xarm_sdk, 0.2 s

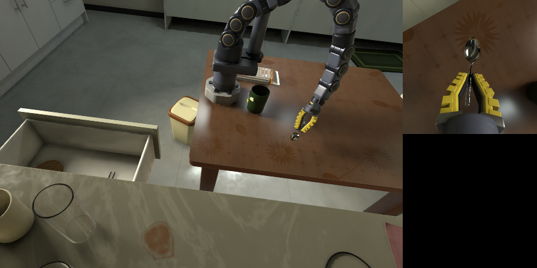R 228 302 155, 32 -22 -92, -56 -83 0, 1. Camera 847 -50 739, -66 -2 -75, -11 99 7
arm.set_servo_cartesian([227.7, 301.7, 155.4, 179.9, -22.9, -33.7])
arm.set_gripper_position(14)

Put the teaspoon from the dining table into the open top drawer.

arm.set_servo_cartesian([235.1, 289.8, 159.4, 179.9, -22.9, -33.7])
arm.set_gripper_position(0)
